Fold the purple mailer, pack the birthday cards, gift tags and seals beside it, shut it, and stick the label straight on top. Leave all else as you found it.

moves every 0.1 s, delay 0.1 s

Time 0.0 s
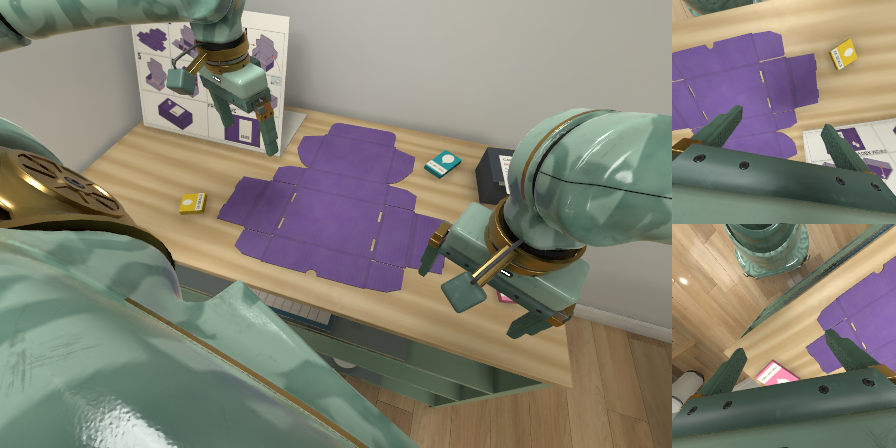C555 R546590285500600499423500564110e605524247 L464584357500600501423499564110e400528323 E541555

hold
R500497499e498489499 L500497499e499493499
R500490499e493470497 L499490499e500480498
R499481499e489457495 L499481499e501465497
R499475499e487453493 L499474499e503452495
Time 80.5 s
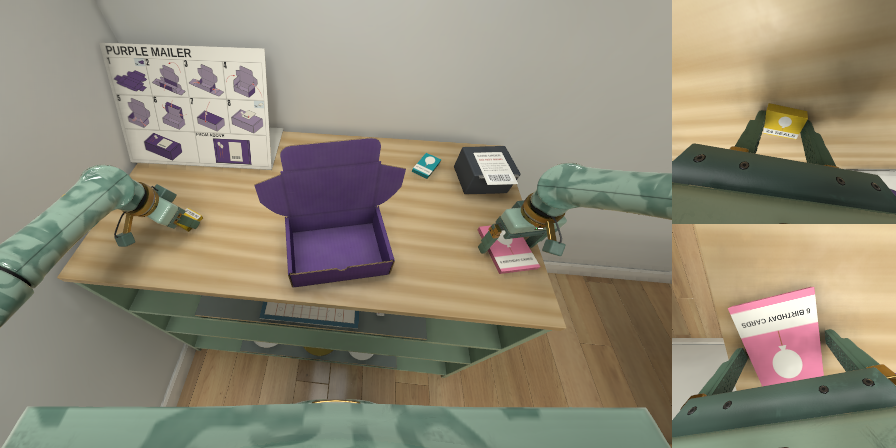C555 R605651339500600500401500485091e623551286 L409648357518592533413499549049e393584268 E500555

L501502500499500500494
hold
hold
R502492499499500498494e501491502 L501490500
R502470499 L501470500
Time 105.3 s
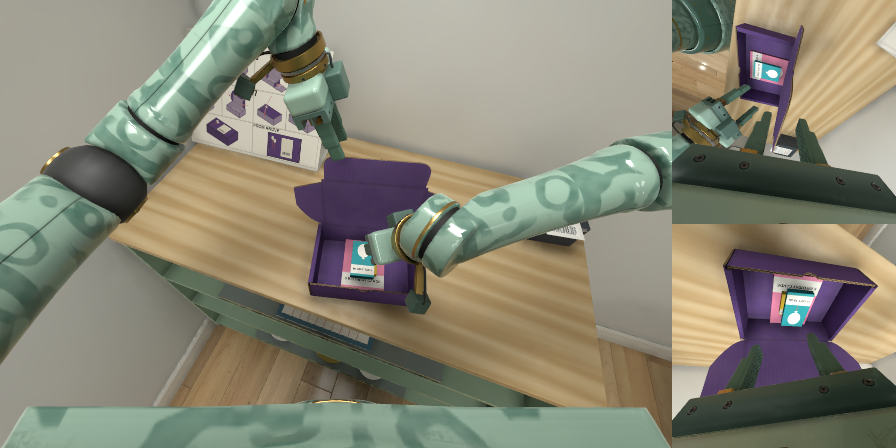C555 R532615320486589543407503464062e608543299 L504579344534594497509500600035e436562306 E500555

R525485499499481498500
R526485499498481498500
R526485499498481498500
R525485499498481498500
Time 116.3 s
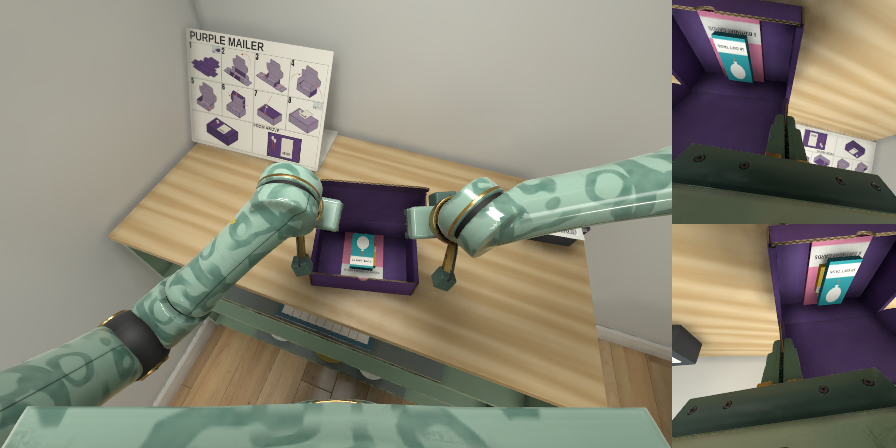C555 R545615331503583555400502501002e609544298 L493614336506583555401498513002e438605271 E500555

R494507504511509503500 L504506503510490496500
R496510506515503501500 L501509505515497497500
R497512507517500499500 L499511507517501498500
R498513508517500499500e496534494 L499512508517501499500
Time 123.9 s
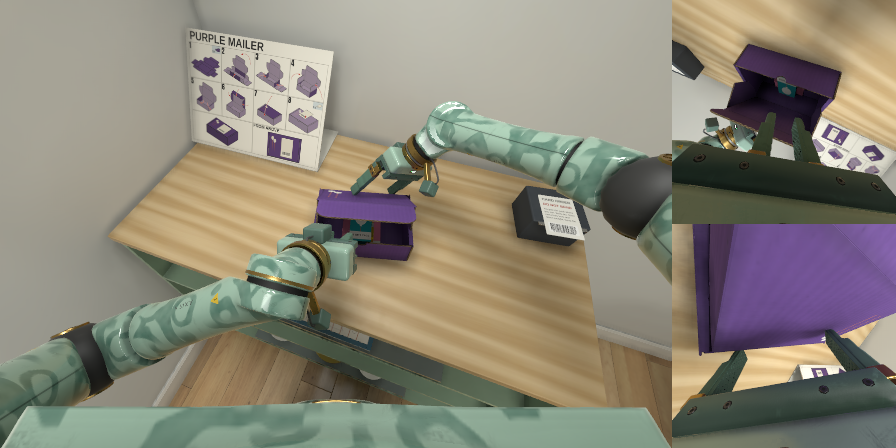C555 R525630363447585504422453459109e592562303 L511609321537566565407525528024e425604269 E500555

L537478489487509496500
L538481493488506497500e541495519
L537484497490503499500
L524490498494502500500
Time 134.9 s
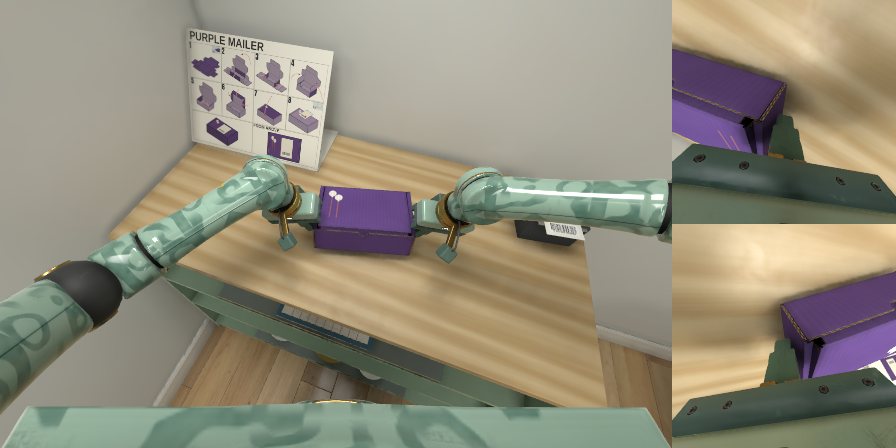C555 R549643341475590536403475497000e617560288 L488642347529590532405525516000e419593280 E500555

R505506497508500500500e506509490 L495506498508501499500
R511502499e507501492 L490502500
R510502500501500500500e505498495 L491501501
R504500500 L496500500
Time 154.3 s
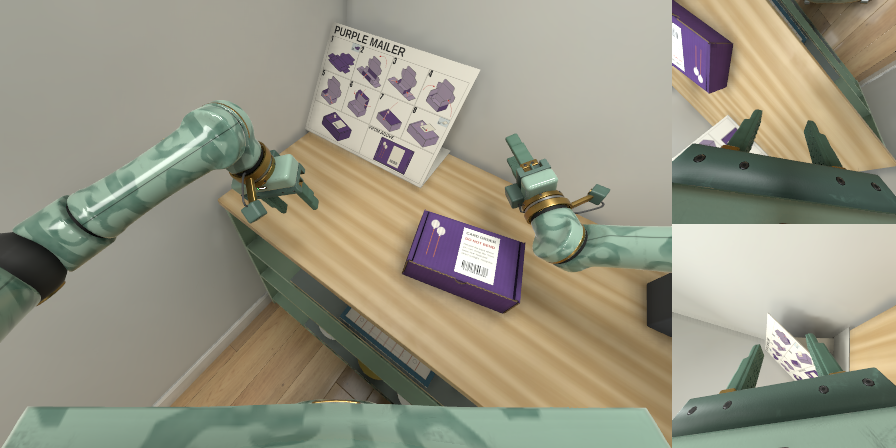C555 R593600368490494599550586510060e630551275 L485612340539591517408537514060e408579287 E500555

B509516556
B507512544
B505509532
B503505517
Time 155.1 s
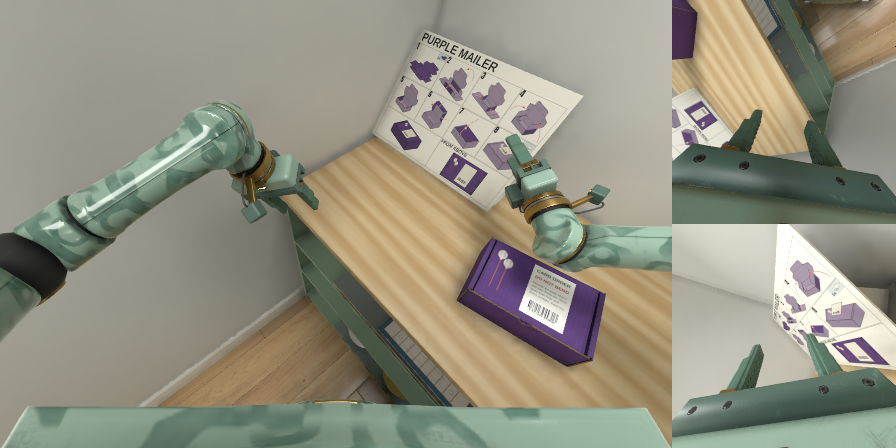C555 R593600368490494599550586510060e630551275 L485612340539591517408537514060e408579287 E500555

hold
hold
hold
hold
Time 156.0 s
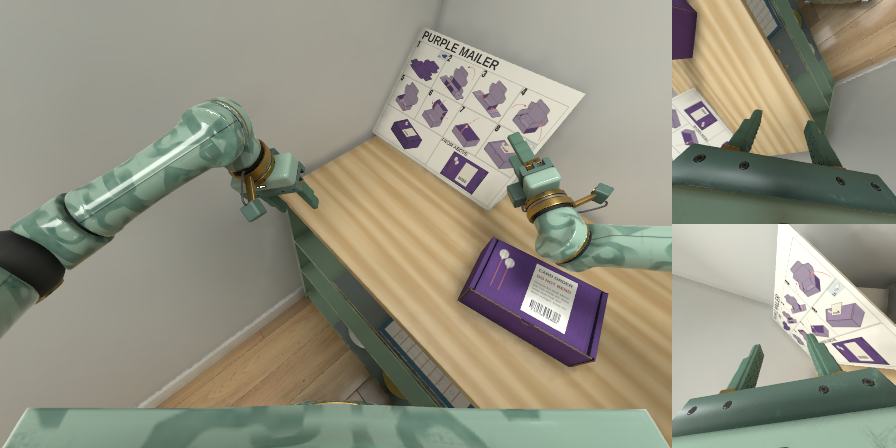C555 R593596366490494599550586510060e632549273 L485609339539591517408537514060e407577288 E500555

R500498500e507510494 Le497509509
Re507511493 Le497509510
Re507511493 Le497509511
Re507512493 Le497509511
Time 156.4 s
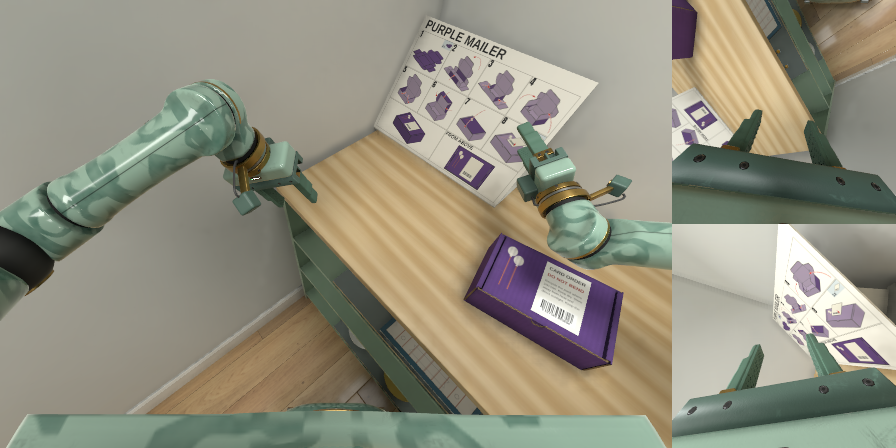C555 R593589364490494599550586510060e635546268 L485602336539591517408537514060e406574290 E500555

Re507513493 Le497509511
R500499499e506513493 Le497508511
Re505512494 L499500500e498507510
R500499500e504510495 Le498506508
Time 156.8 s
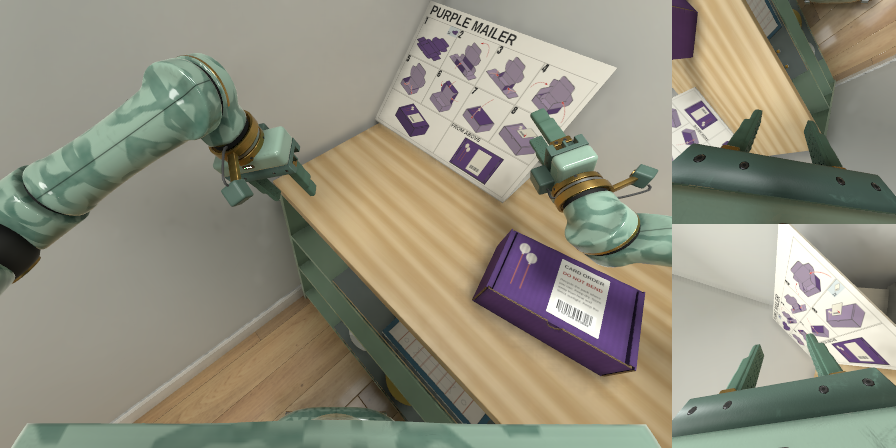C555 R593580360490495599550586510060e638543261 L485593333539591517408537514060e405569291 E500555

R500500500e503508496
Re502506497
R500500499
hold
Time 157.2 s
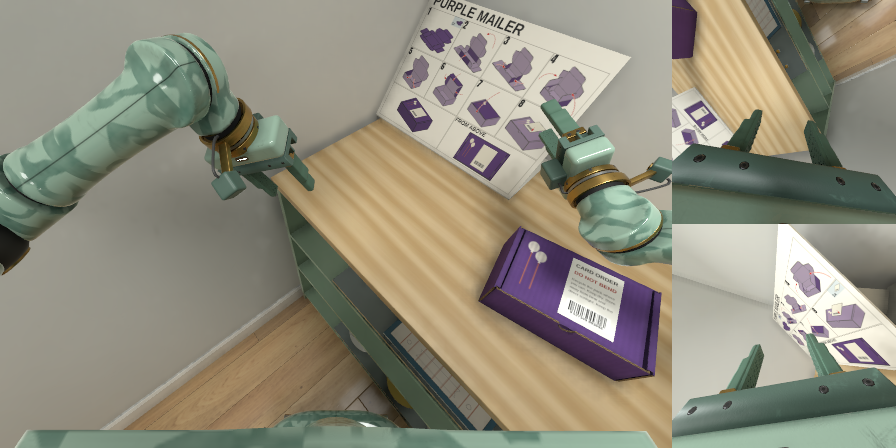C555 R593576359490494599550586510060e639542258 L485589331539591517408537514060e404567291 E500555

hold
hold
R509504502502494495500
R518509503504489490500
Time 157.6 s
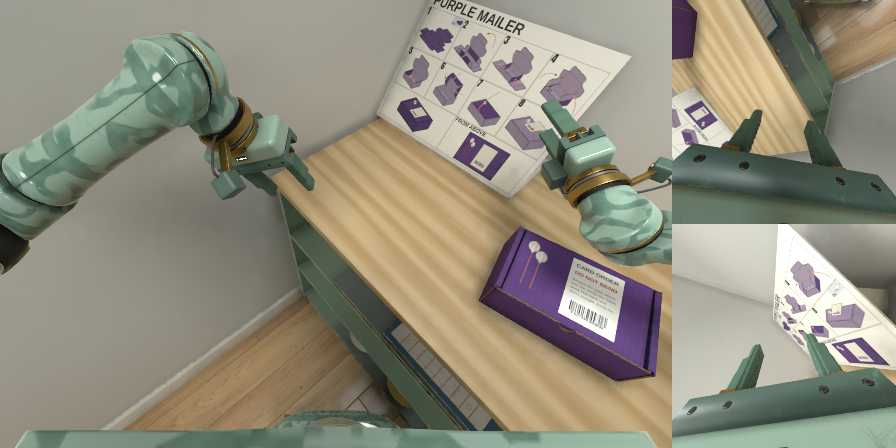C555 R595577359487493599552585513060e639542257 L485589331539591517408537514060e405567291 E500555

R523513503503487489500
R522513503503486489500
R522513503503486488500
R522513503503486488500
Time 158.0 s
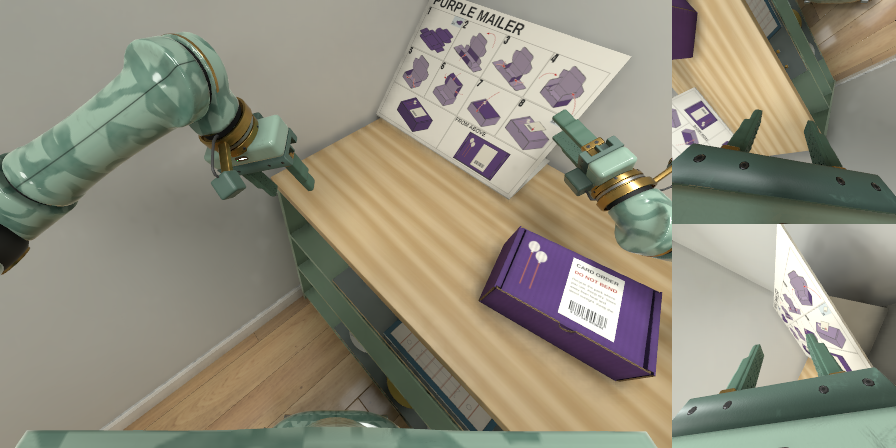C555 R604582361466492594561574529060e640542256 L485589331539591517408537514060e405567291 E500555

R521512503503487488500e497505509
R520511504504487488500e495507513
R521512503504486489500e493510518
R521512503503486489500e491511523
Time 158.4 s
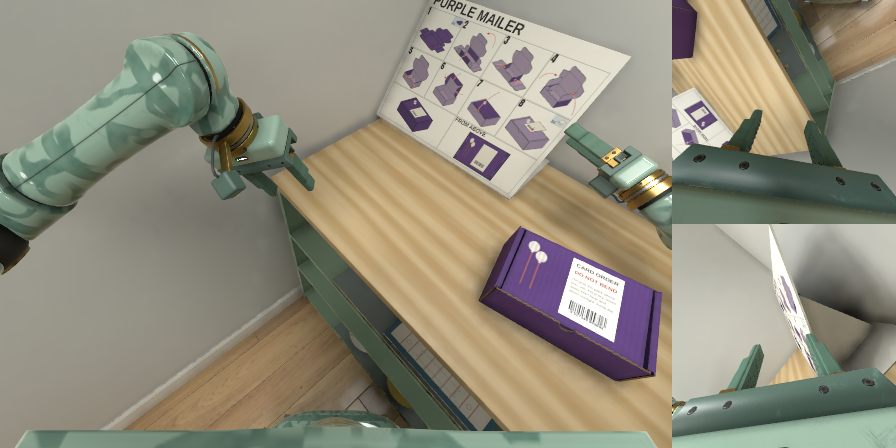C555 R613587363446494584565561546060e637545261 L485589331539591517408537514060e404567291 E500555

R521513504503487489500e487513527
R520511503503488490500
R512507501502492493500
hold
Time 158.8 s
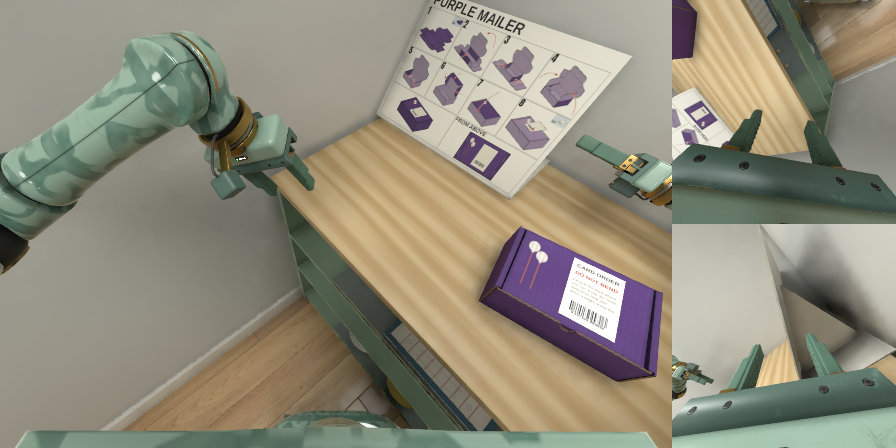C555 R621592364432500573563550559060e632550271 L485589331539591517408537514060e404567291 E500555

L500500499
hold
R498499503500500500480
R485499517
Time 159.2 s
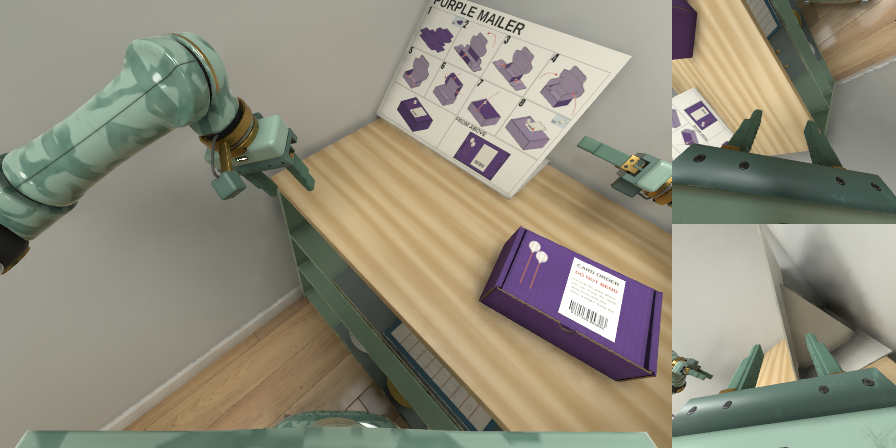C555 R621592364432500573563550559059e631550272 L485589331539591517408537514060e404567291 E500555

R472499531
R470499532500501500500
R476500526
R488499514
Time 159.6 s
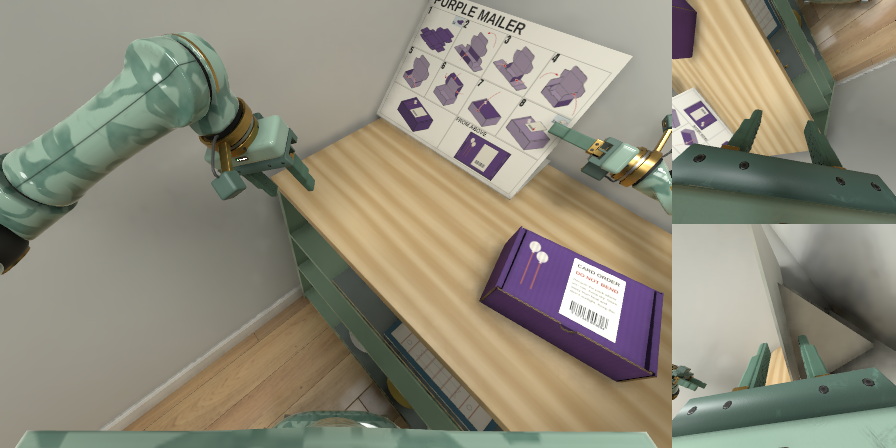C555 R610592377432500573564549559040e625552280 L485589331539591517408537514060e405567291 E500555

hold
hold
hold
R500500499500500500495
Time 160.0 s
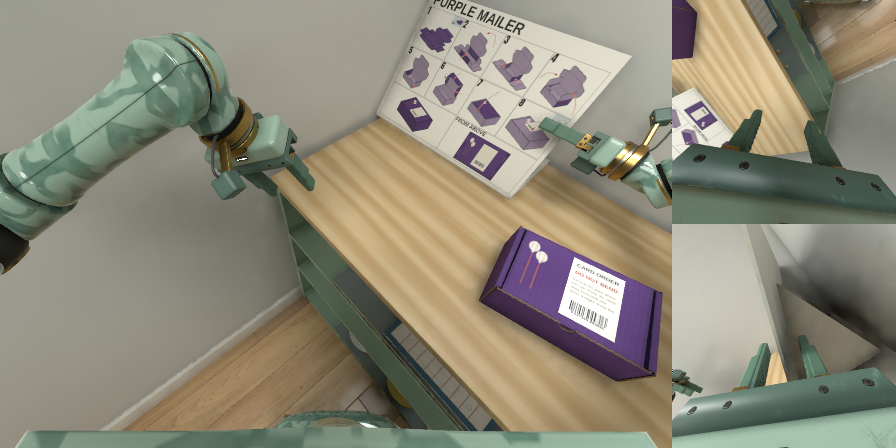C555 R609592378432500574564550559040e624552281 L485589331539591517408537514060e404567291 E500555

hold
R500499499500500500495
hold
R500499500500500500495
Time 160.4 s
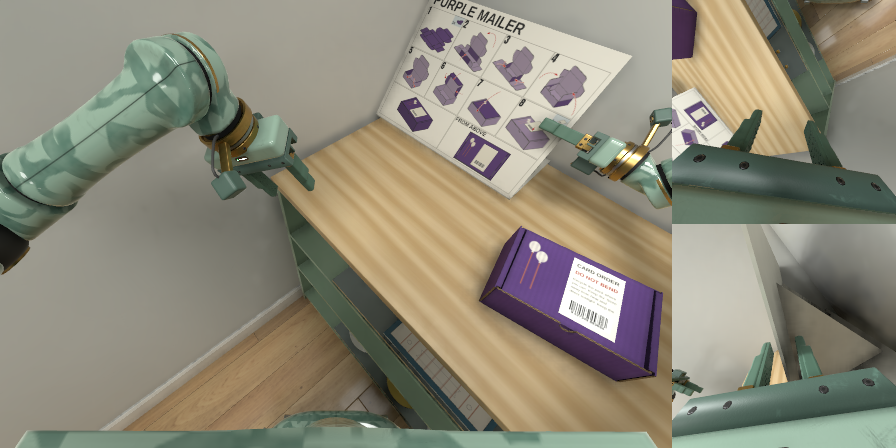C555 R609592378432500574564550559026e624552281 L485589331539591517408537514060e404567291 E500555

hold
R499500499500500500495
hold
R500499499500500500495
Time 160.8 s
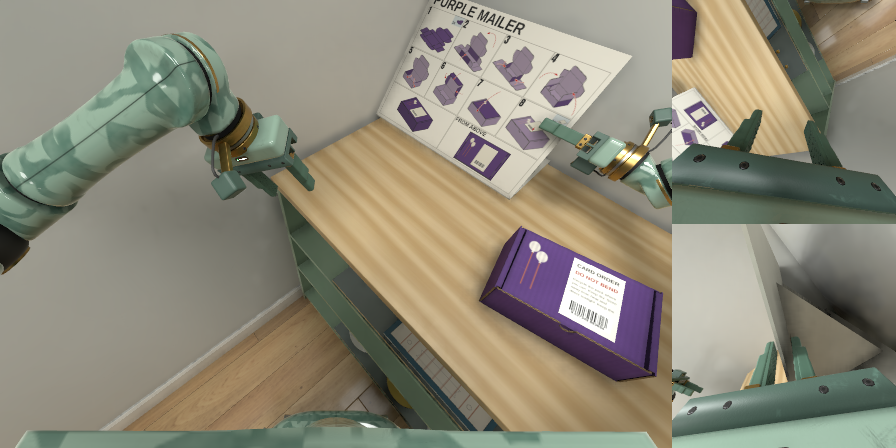C555 R608592378432500574564550559016e624552281 L485589331539591517408537514060e404567291 E500555

hold
R500499500500500500495
hold
R500500499500500500497
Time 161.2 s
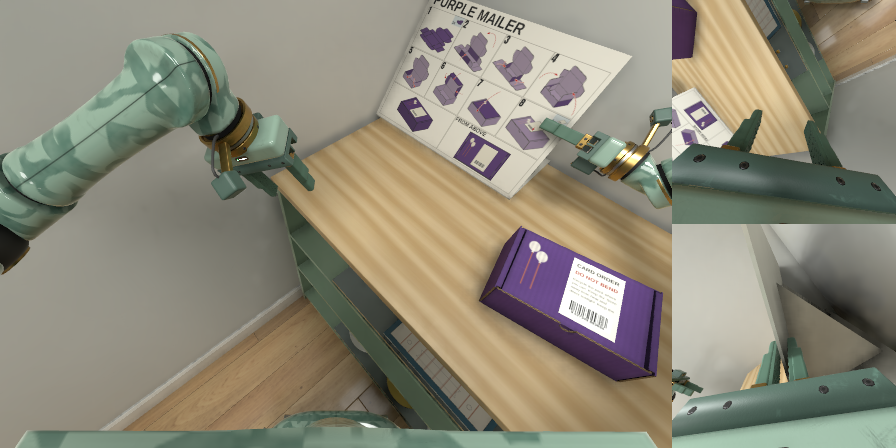C555 R608592378432500574564550559011e624552281 L485589331539591517408537514060e404567291 E500555

R500500499
R500499499500500500497
R500499500
hold
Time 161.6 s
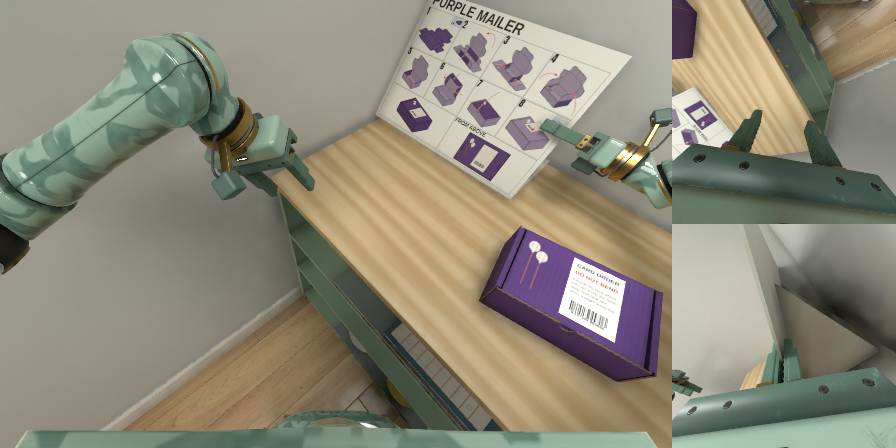C555 R609592378433501574564550558003e625552281 L485589331539591517408537514060e404567291 E500555

hold
R498498494501499501497
R499498485
R501498478501500500500
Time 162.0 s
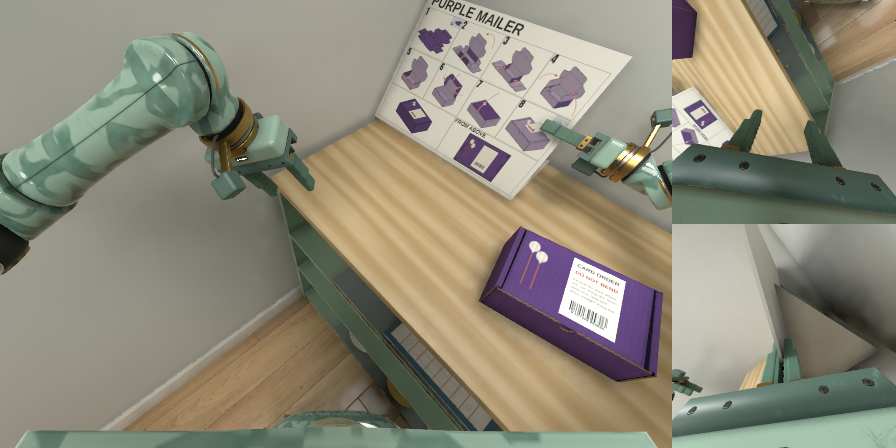C555 R609592374433501574564550558003e627551278 L485589331539591517408537514060e405567290 E500555

R501498475501501500504
R500498474
R500498475501500501500
R500498481
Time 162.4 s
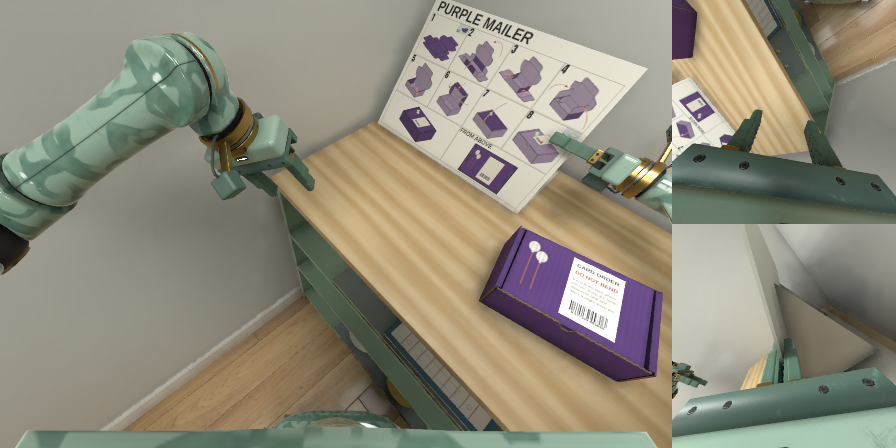C555 R609592364434501575566550557003e634547268 L485589331539591517408537514060e404567291 E500555

R500498491
R499498497
hold
hold
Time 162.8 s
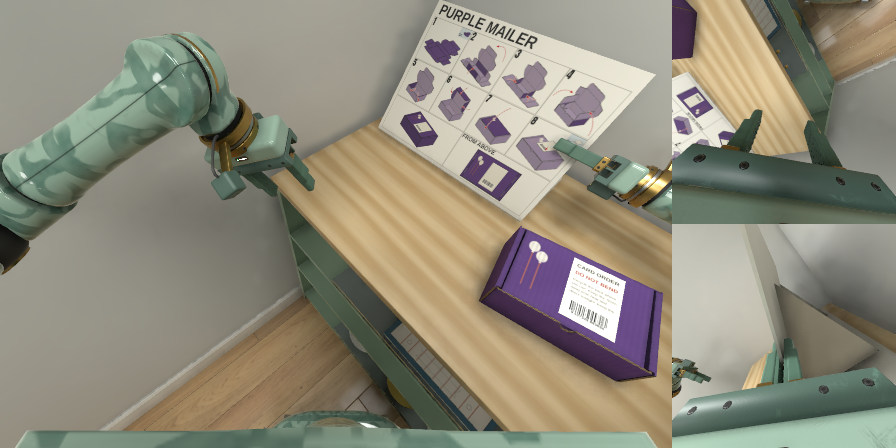C555 R609592363434501575565550557003e635546266 L485589331539591517408537514060e404567291 E500555

hold
R500499500501500501540
R500499500501500501540
R499499499501500500540
R500500499500500500517
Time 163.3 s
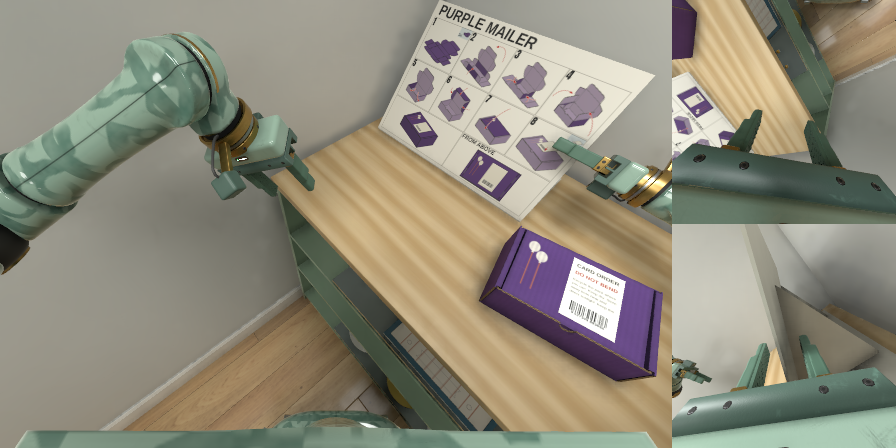C555 R609592363434500575565549558059e635546266 L485589331539591517408537514060e404567291 E500555

R500500499
hold
R502500497
R513500485
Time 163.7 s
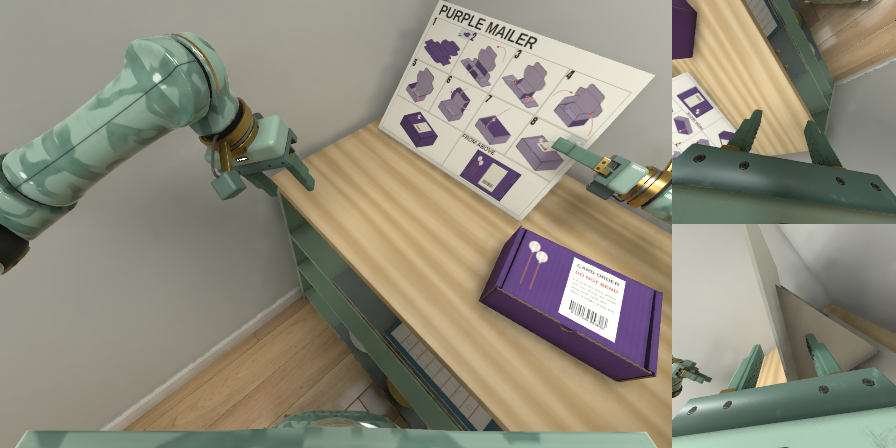C555 R610592362434500575565550557060e635546266 L485589331539591517408537514060e405567291 E500555

R523499472
R522495469
R515492472
R511491474
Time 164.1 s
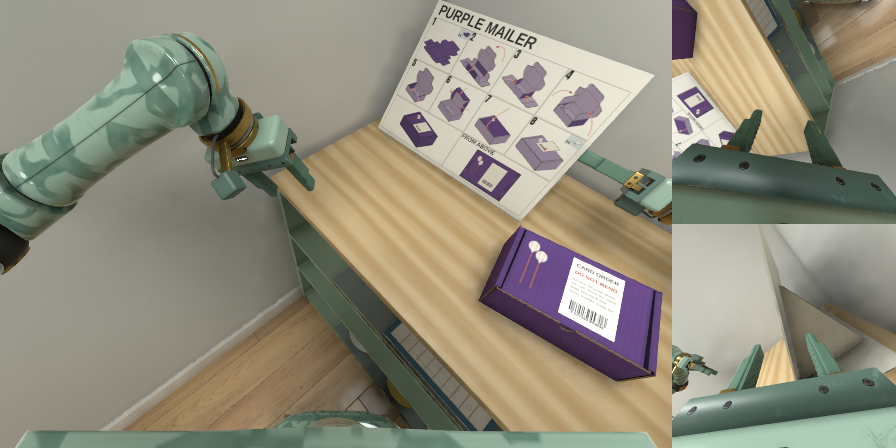C555 R618590351434500575565550557060e639544256 L485589331539591517408537514060e404567291 E500555

R509491476
R506494485
hold
hold
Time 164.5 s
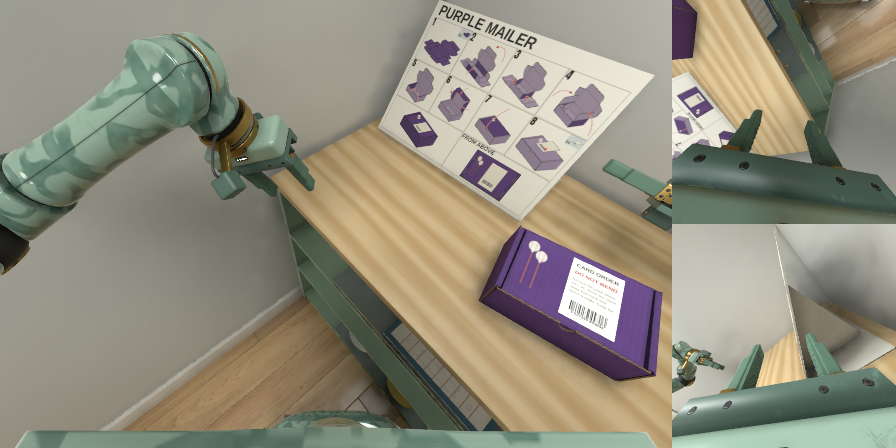C555 R620588344434500575565550557060e641543249 L485589331539591517408537514060e404567291 E500555

hold
hold
hold
hold
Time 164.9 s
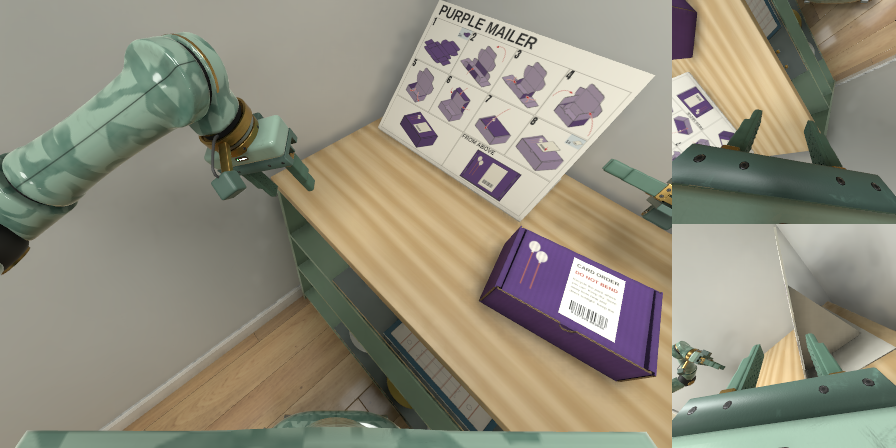C555 R620588344434500575565550557060e641543249 L485589331539591517408537514060e404567291 E500555

hold
hold
hold
hold
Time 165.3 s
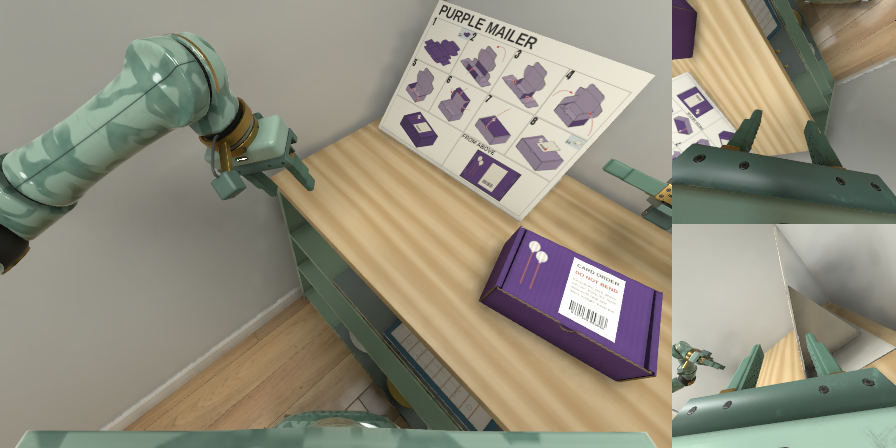C555 R620588344434500575565550557060e641543249 L485589331539591517408537514060e404567291 E500555

hold
hold
hold
hold
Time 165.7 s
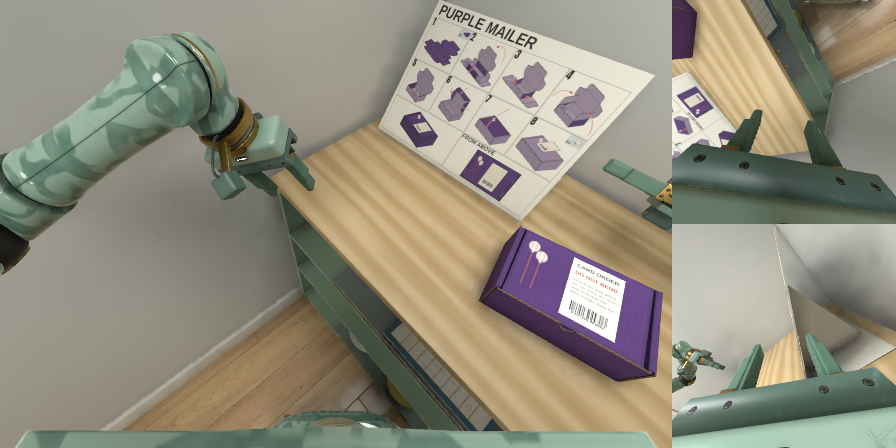C555 R620588344434500575565550557060e641543249 L485589331539591517408537514060e404567291 E500555

done
